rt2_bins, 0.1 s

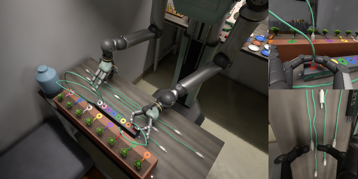R 490 -298 41, 19 -1 -98, 98 0 19, 17, tips 0 -18 129, 23 103 129, 0 16 131, -23 102 129. L 643 44 70, 97 -21 -15, -22 -98 0, 1, tips 0 11 129, 23 -99 133, 0 -8 132, -23 -97 134. Base. Camera 967 321 855, -49 -41 -76, -64 77 0

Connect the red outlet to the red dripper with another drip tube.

0 128 128 128 128 128 128 220 128 128 128 128 128 128 128 128 128 128 128 128 128 128 129 128 128 128 231 128 130 128 128 127 126 128 125 128 128 128 128 128 128 128
